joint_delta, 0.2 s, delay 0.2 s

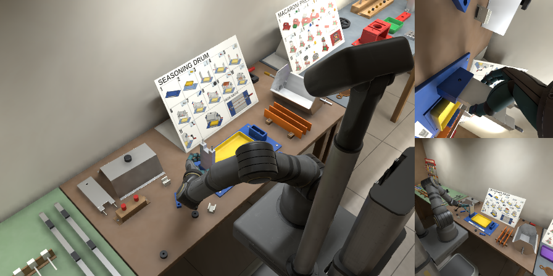R joints -80 42 -35 120 -58 61 72, 397 81 83, -1 -92 -39, 100 -2 2, 53, tips 11 7 105, 20 72 105, 6 72 105. Torso joints 519. Base. Camera -234 685 1116, 50 -48 -72, -70 -71 -1

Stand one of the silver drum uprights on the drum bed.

R500499500500500500499511t500493499i500507500m500506500 B500500500
